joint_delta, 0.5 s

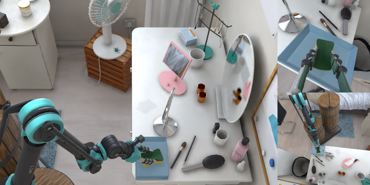R joints -74 24 162 -11 49 16, 414 500 50, 32 59 -74, 88 -48 0, 39. Camera 866 -72 1541, -40 43 -81, 72 70 2

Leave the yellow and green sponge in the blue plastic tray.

R500526527501501500536
